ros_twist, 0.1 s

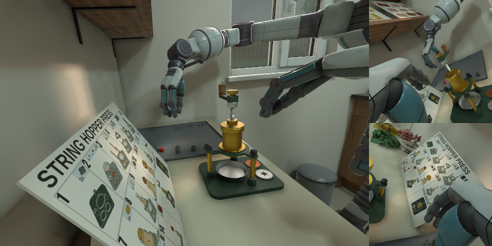R 765 -201 197, 0 0 -100, 48 88 0, 33, tips 22 31 153, 34 85 154, 9 84 154. L 536 192 235, 26 -36 -90, -51 73 -45, 119, tips 21 14 152, 30 -130 154, 6 -130 154. Base. Camera 742 435 344, -1 -95 -30, -100 4 -7

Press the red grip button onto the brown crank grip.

right_twist: {linear: {x: 0.119, y: -0.073, z: -0.185}, angular: {x: -0.02, y: 0.01, z: 0.39}}
right_gripper: {position: 0.033}
right_thumb: {thumb_x: 0.000, thumb_y: 0.000, thumb_z: 0.000}
right_index: {index_x: 0.000, index_y: 0.000, index_z: 0.000}
right_middle: {middle_x: 0.000, middle_y: 0.000, middle_z: 0.000}
left_twist: {linear: {x: 0.000, y: 0.000, z: 0.000}, angular: {x: 0.00, y: 0.00, z: 0.00}}
left_gripper: {position: 0.119}
left_thumb: {thumb_x: 0.000, thumb_y: 0.000, thumb_z: 0.000}
left_index: {index_x: 0.000, index_y: 0.000, index_z: 0.000}
left_middle: {middle_x: 0.000, middle_y: 0.000, middle_z: 0.000}
cmd_vel: {linear: {x: 0.000, y: 0.000}, angular: {z: 0.00}}
